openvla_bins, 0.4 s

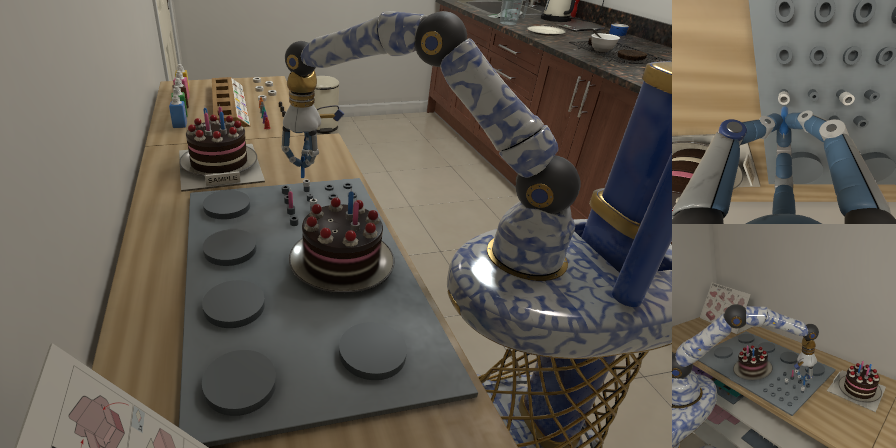R -84 -158 1234, -3 84 55, -29 51 -81, 4, tips 0 -10 145, 10 5 145, -8 4 145. Base. Camera 645, 2 -84 -55

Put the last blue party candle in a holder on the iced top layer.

134 127 128 128 128 128 13 128 128 128 129 128 128 127 128 129 128 128 128
